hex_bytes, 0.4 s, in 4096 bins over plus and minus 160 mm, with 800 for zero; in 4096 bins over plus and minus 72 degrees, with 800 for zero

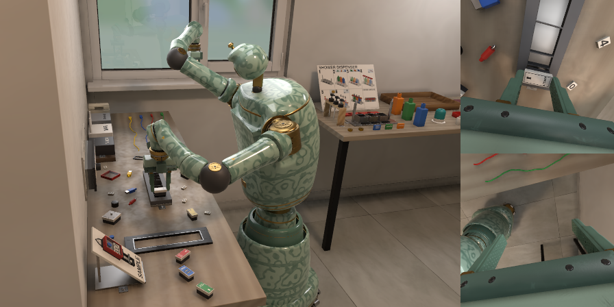R -160 494 2078, 0 100 0, -29 0 96, 110. L -213 731 1344, -1 100 0, 96 1 30, 44. Base. Camera 789, 2 40 92, 100 -5 0

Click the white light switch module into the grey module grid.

8008008008008008000007FD8078AA80A804801ADB800800800
